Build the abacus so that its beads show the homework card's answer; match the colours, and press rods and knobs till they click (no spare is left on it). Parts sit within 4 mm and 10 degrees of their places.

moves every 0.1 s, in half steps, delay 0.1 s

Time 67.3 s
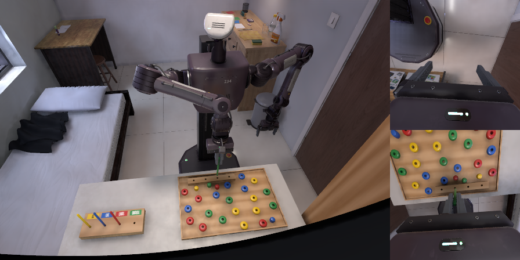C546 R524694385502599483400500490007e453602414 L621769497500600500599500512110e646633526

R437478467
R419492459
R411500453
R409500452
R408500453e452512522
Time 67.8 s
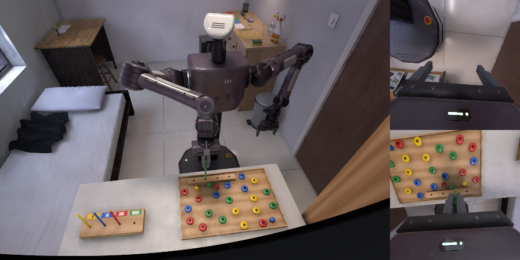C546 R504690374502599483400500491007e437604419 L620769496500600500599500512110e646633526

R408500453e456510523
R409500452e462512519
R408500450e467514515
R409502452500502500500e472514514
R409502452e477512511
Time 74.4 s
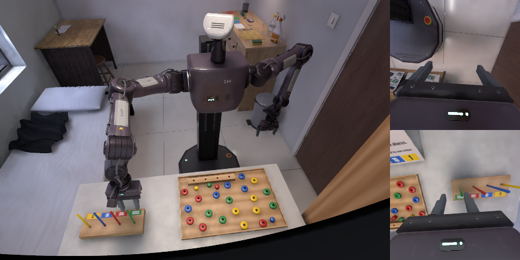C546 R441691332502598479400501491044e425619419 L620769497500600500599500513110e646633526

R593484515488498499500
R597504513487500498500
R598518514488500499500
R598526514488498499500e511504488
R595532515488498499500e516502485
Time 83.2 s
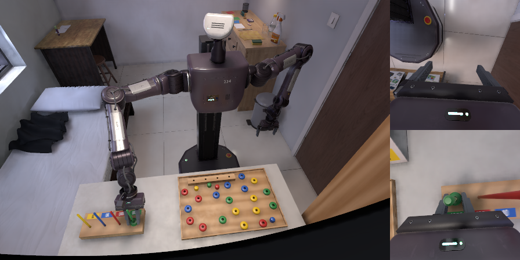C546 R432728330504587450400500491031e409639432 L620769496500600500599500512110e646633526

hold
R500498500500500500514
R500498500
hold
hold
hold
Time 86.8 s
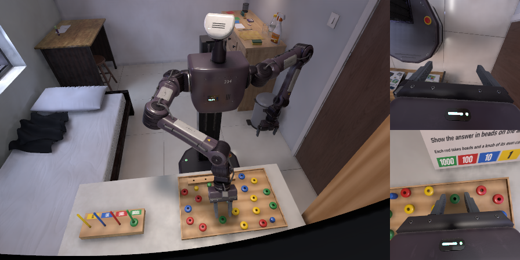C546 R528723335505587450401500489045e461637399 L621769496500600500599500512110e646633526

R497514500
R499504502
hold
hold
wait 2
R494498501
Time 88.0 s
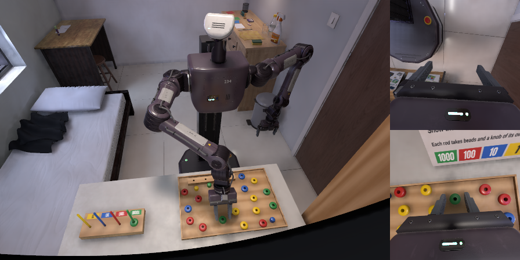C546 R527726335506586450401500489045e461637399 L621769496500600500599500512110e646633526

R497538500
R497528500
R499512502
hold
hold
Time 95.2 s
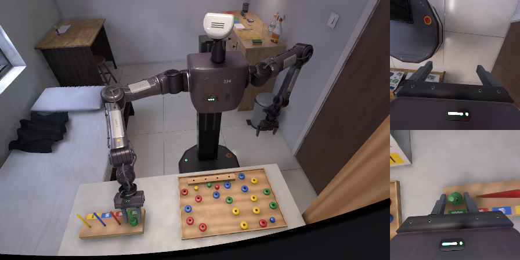C546 R432719330504587450400500492044e407638434 L620769496500600500599500513110e646633526

R502402504e500470507
R506400502
R515406503
R536426511
R560446516
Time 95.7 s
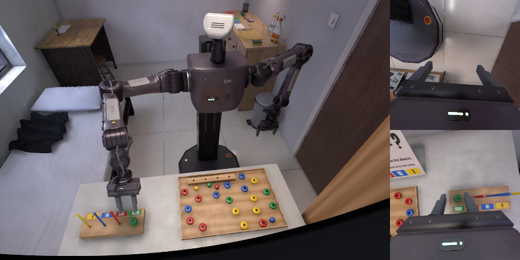C546 R434696331504586450400500492044e407632436 L620769497500600500599500512110e646633526

R579470520
R593492525500498500500
R597510526e520484475
R597518526
R594520526
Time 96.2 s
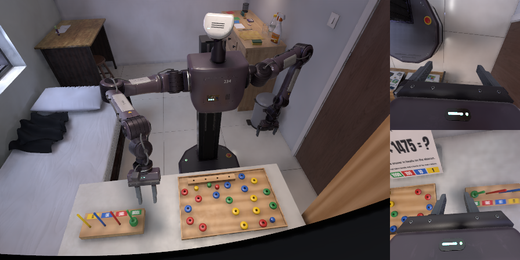C546 R456690336505586450400500491044e411628432 L620769496500600500599500513110e646633526

R594522526500498500500
R594522526
R594524526
R596524525e554486453
R596522525500498500500
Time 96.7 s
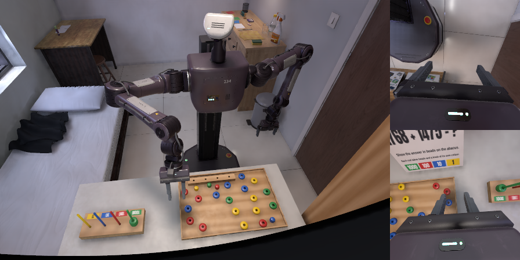C546 R482696343505586450400500490044e420626421 L620769496500600500599500512110e646633526

R594520526
R593524528
R594522526
R593524525e583496461
R593528525500498500500
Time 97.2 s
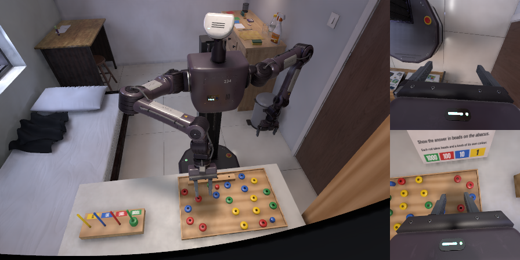C546 R512704351505587450401500489044e443624407 L621769496500600500599500513110e646633526

R588532524
R584544524
R574556521
R551562515
R527560510
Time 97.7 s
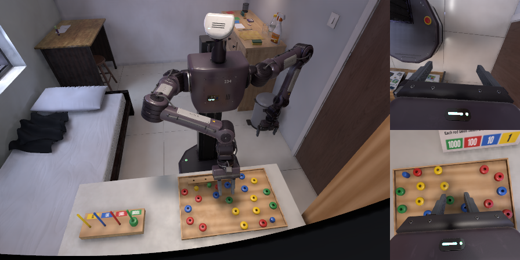C546 R535716357505587450401499489044e464630400 L621770496500600500599500512110e646633526

R511548505
R502530501
R499516502
hold
hold
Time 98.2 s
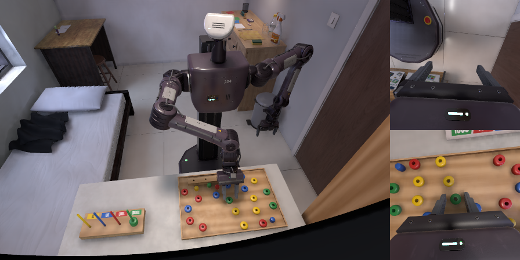C546 R538726357505587450401500489044e467635399 L621769496500600500599500512110e646633526

hold
hold
hold
R494498501
hold
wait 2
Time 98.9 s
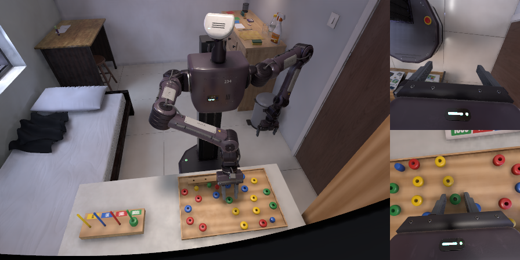C546 R537726357505587450401500489044e466635399 L621769496500600500599500512110e646633526

R497518500
R497536500
R496536502
R498526503
R499512502
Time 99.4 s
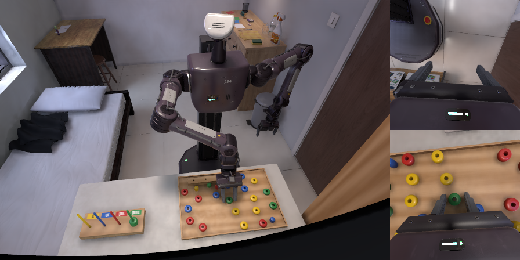C546 R537733357505587450401499489044e467639398 L621769496500600500599500512110e646633526

R499504502
hold
hold
R497498500501500498460
R499498502501500498460e503496500
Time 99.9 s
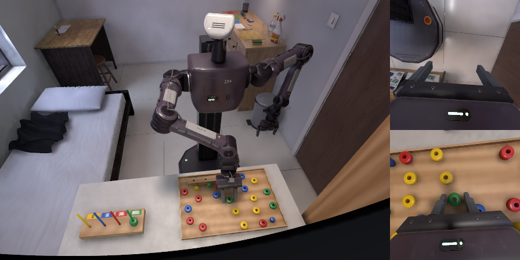C546 R537734357506587450401500489044e467639398 L621769496500600500599500513110e646633526

R498498503500498500460e503496500
Re503498500
R497498500
R499498502500500500466
R497494500
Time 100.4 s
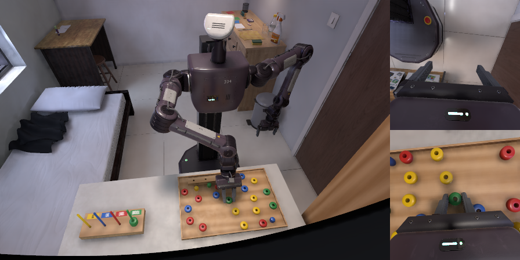C546 R537734357506587451401500488033e467639398 L621769496500600500599500512110e646633526

R490468497
R479442495
R459428492
R438424487500502500500
R426428483
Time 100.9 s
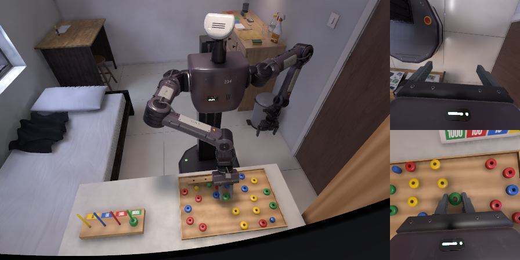C546 R529719355506587450401500488033e457631401 L621769497500600500599500512110e646633526

R418436480e428466527
R414444480e427470533
R411448480
R409452479500502500500
R409454479
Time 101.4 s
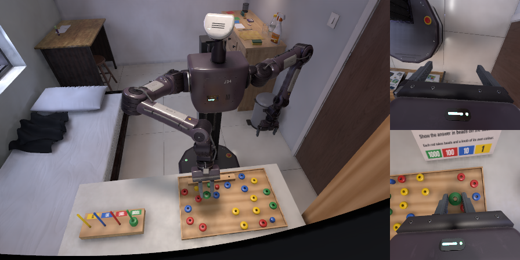C546 R507705350506587451401500489033e439624408 L621769496500600500599500512110e646633526

R408456478
R405458478
R405460478e447498546
R405462478e457496543
R406462476500502500500
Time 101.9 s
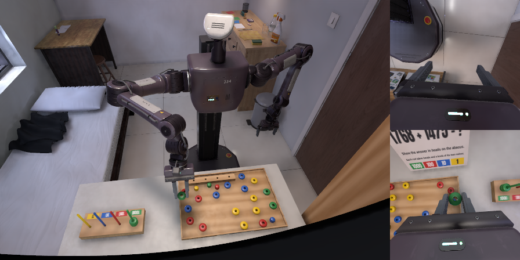C546 R479692342505587450401500489033e419623423 L620769497500600500599500513110e646633526

R405464478
R403464477
R403468477
R403474477
R402480476
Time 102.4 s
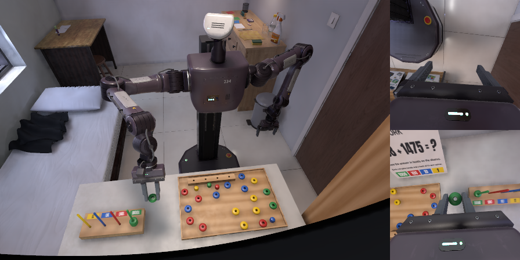C546 R453684335505587451401500490033e411626432 L620769496500600500599500513110e646633526

R403492477499502502500e488504516
R412508481e492504511
R439528485
R464542491
R484540498
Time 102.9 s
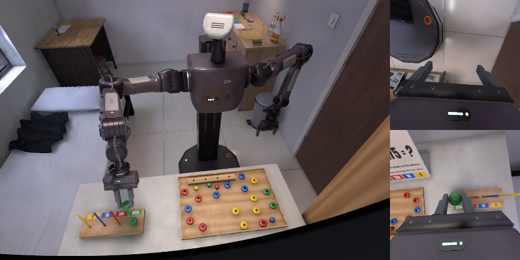C546 R433689330504587451400500491033e408629435 L620769496500600500599500512110e646633526

R496530502
R500516503
hold
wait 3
R503498502
hold
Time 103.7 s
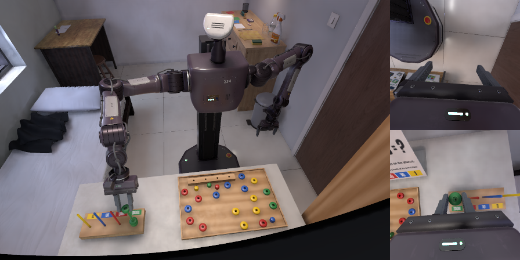C546 R432693330504587450400500491033e408630435 L620769496500600500599500513110e646633526

hold
hold
R501510506
R500520507
R499524504
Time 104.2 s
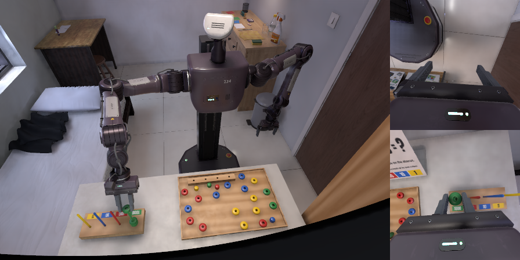C546 R433695330504587451400500491033e408631435 L620769496500600500599500512110e646633526

R499528502
R500546503501500498500
R502560501
R500576503
R500584503e503516492
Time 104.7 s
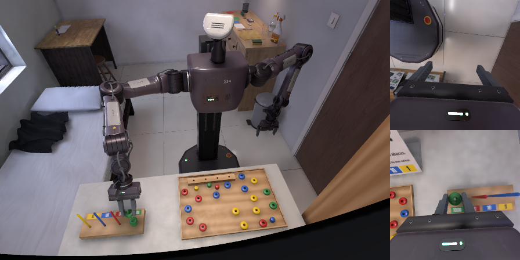C546 R432710330505587451400500491033e407635434 L620769496500600500599500512110e646633526

R500570503
R502542501
R502518504
hold
hold
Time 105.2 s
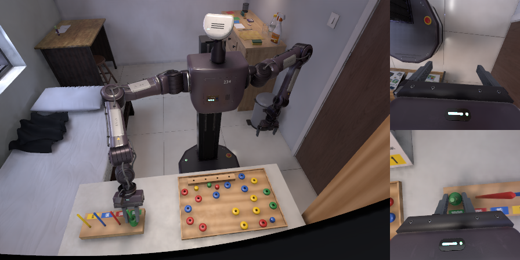C546 R432721330504587450400500491033e408637433 L620769496500600500599500512110e646633526

R500498503500500500514
R500498503500500500507
hold
hold
hold
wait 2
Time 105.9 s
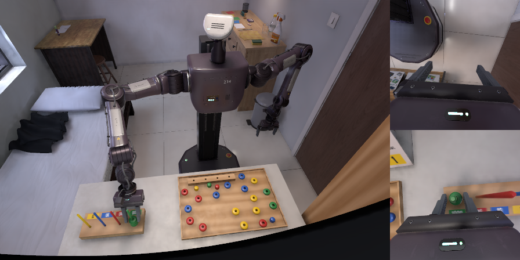C546 R433721330504587450400500491040e408637433 L620769496500600500599500513110e646633526

hold
R502482501
R502454501
R500426503
R500408503
R506404502
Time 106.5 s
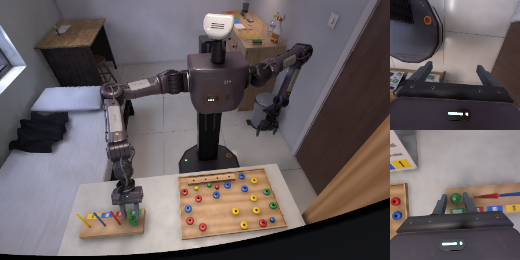C546 R433709330505587450400500491040e407634435 L620769496500600500599500512110e646633526

R519410501
R540426502e513468489
R565450505
R584474507500498500500
R594494506
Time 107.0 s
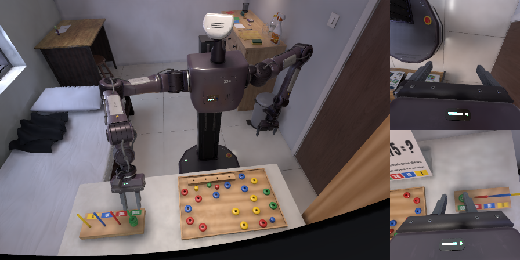C546 R444690331505587450400500491040e410628432 L620769496500600500599500513110e646633526

R599510507
R599520507
R597526506e539486459
R594534506500498500500
R587542506
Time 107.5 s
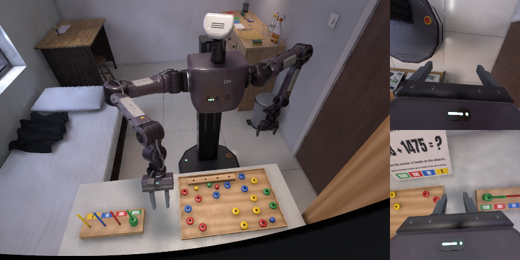C546 R468694332505587450400500490040e418625424 L620769496500600500599500512110e646633526

R581556507
R568568505500498497500
R554580504
R536582504
R519576504
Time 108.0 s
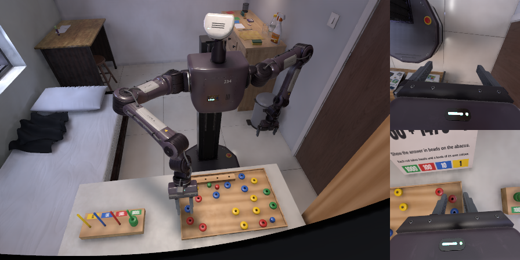C546 R490713334506587451401501489040e430632411 L621769496500600500599500512110e646633526

R505560504e515520486
R500542503
R499522502
R499508502
hold
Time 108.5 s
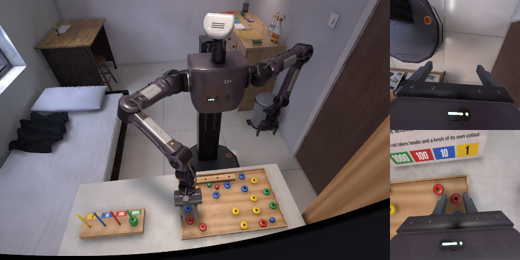C546 R492726334506587450401501489040e432635409 L621769497500600500599500513110e646633526

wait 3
R497500500
hold
hold
R498498503
hold
R499500502
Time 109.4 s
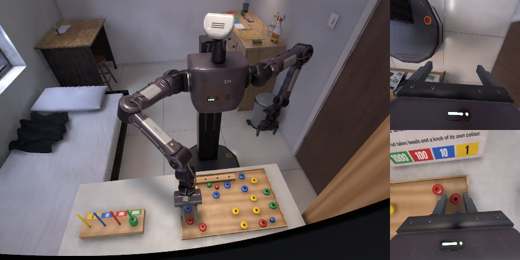C546 R492726334506587450401501489040e432635410 L621769496500600500599500512110e646633526

R497518500499500502500
R497534500
R499536502
R499526502
R499512502
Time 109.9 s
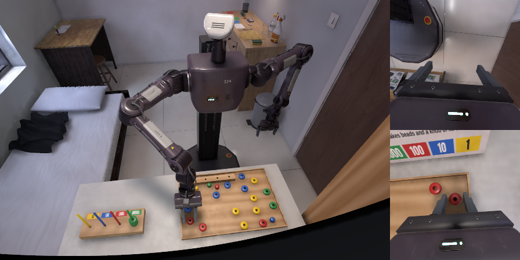C546 R492733334506587450401500489040e434639408 L621769496500600500599500512110e646633526

hold
hold
R499498502500500500461
hold
hold
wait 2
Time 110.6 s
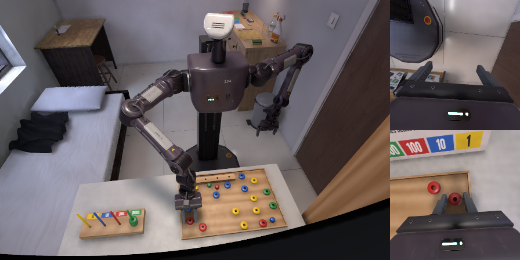C546 R492734334506586450401500489032e434639408 L621769496500600500599500513110e646633526

hold
R496494502
R489470502
R478442499
R458424500
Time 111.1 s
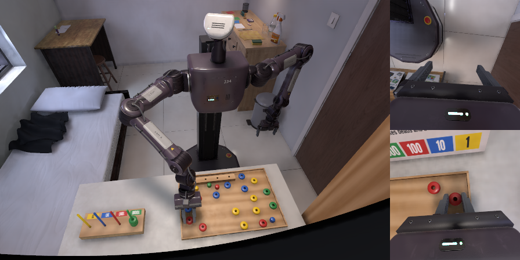C546 R491731334506586450401500489031e432638409 L621769496500600500599500512110e646633526

R438420500
R424424497
R417432495e461472541
R415436495e462478542
R414438497500502500500
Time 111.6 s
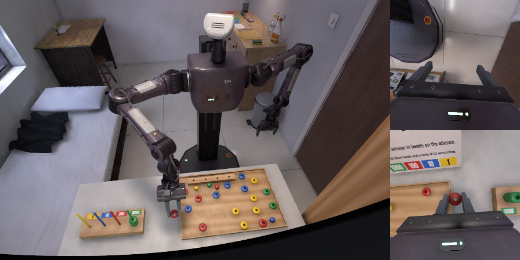C546 R472709332506586450401500489031e418629422 L620769496500600500599500512110e646633526

R411442497
R409444496
R406446496
R405450495
R405454495502502501500
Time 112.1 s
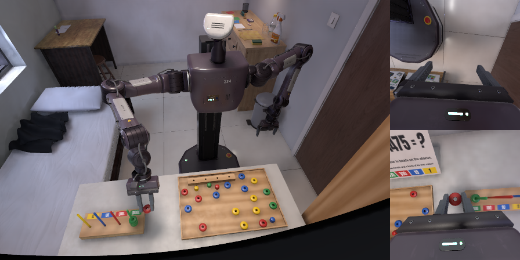C546 R449695331506586450401500489031e411629431 L620769497500600500599500513110e646633526

R405458495
R405466495499502502500e491496516
R409482496e493496513
R432506498e495502506
R460526501
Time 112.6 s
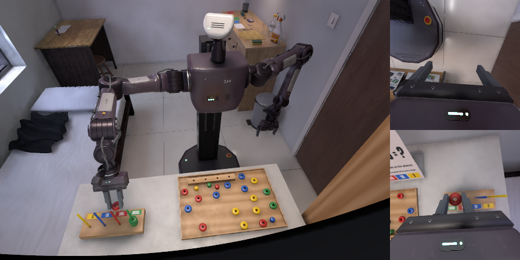C546 R423686329505587450400500490031e407629437 L620769496500600500599500513110e646633526

R482532502
R494530501
R502516501
hold
R500498503
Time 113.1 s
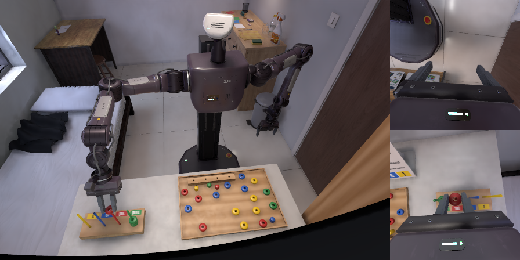C546 R417693329504587450400499490031e406631437 L620769496500600500599500512110e646633526

hold
hold
R499506502
R497516500
R496522502
R499524502
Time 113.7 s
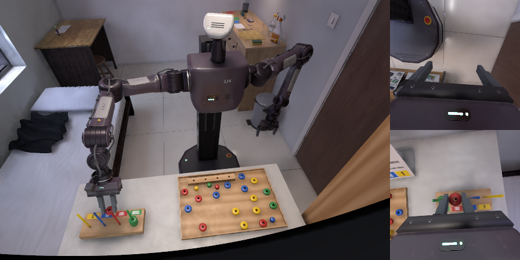C546 R417696329504587450400499491031e406632437 L620769496500600500599500513110e646633526

R500534503
R500548503
R500568503
R500584500
R500588500
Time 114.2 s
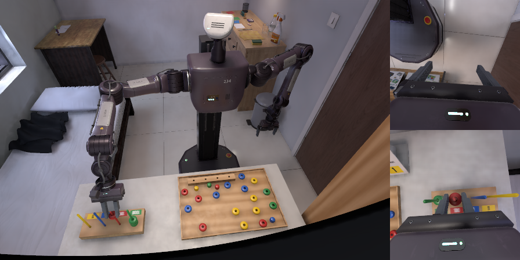C546 R417710329504587450400499491031e406636436 L620769497500600500599500513110e646633526

R500578503
R500558503
R500534503
R500514503
hold
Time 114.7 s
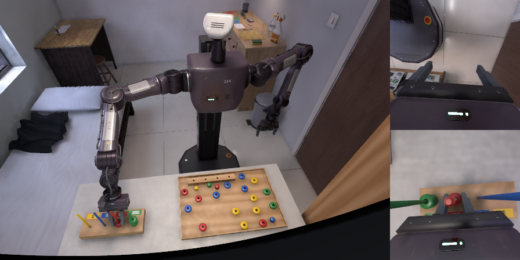C546 R417727329504587450400499490031e407640434 L620769496500600500599500512110e646633526

hold
hold
hold
R502498501
hold
hold
R502498501500500500514
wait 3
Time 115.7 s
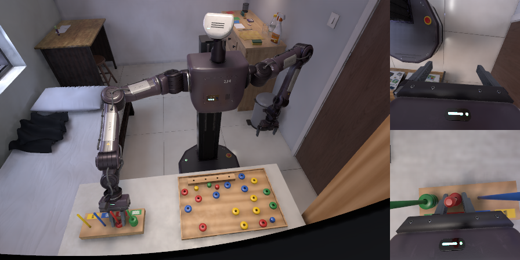C546 R417727329504587450400499491045e407640434 L620769496500600500599500512110e646633526

R500492503
R500464503
R499432502
R500408503
R503398502
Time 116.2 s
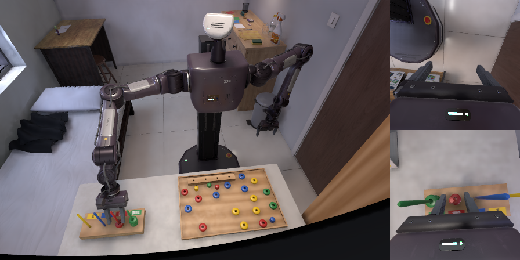C546 R417717329504587450400499491045e406639435 L620769496500600500599500512110e646633526

R504392501
R509396501
R527412500
R550434499
R577464499
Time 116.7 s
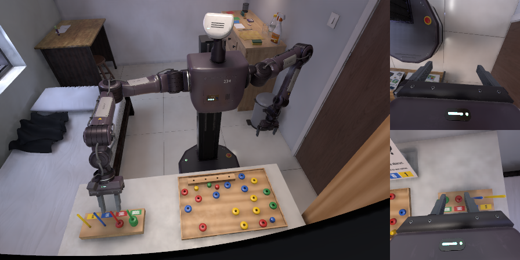C546 R423689328504586450400500490045e407632436 L620769497500600500599500513110e646633526

R597492499e519486474
R606512500e522488469
R606524500e525488469
R604530499
R602530499501498498500
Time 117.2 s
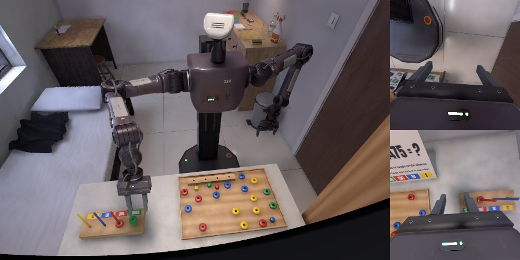C546 R448692328504587450400499491045e411629430 L620769496500600500599500512110e646633526

R604530499
R602532499
R602530499
R602530499
R602534499498498499500e558504453
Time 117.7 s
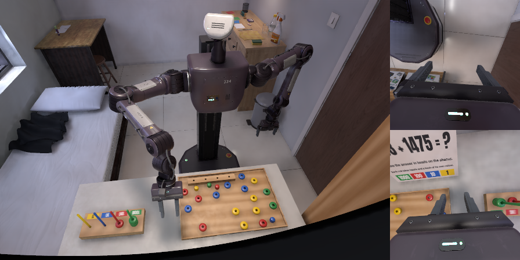C546 R480702327505587451401500490045e426629415 L620769496500600500599500512110e646633526

R599540500e566504454
R592550500
R583560501
R559566501
R536566501
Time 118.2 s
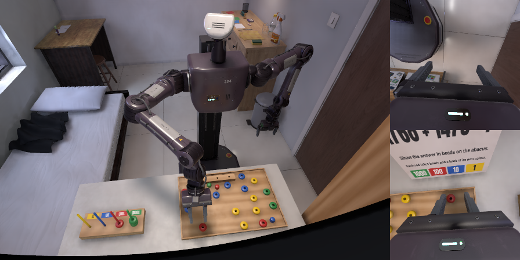C546 R502715327506587451401500489045e440632406 L621770496500600500599500513110e646633526

R514554501
R502536501
R499516502
hold
R499498502
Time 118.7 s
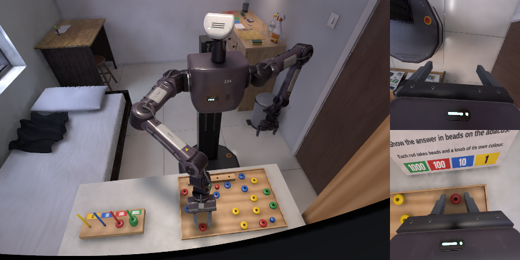C546 R506726327506587450401500489045e445639403 L621769496500600500599500512110e646633526

hold
hold
hold
R496498502
hold
R496498502
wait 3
R498520499
